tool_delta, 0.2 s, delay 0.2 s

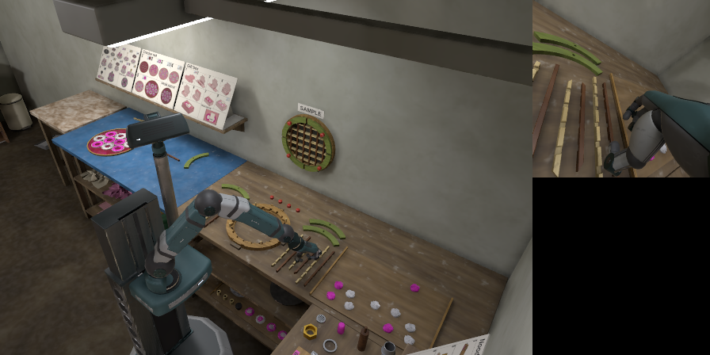R 172 1311 1166, -1 100 0, 98 0 20, 29, tips 16 16 109, 16 77 109, 6 44 73. Base. Camera 1393, -1 59 81, 100 1 0

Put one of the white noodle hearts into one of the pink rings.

R413555509500500514501t500500498i500501499m500500500 B500500500
